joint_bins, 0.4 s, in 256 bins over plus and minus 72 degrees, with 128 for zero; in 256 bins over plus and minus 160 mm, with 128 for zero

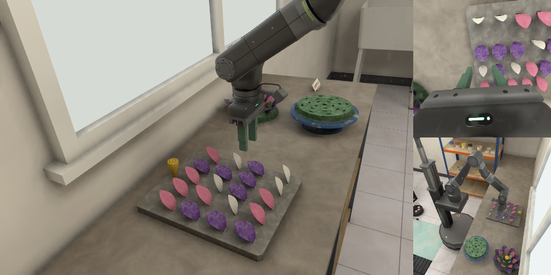R joints 3 44 81 0 55 -1, 588 -87 118, -1 1 -100, 3 100 1, 45. Torso joints 469. Base. Camera 302 566 547, 46 -73 -50, -87 -49 -8

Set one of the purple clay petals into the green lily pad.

128 132 128 128 124 128 105 128 128 128 128
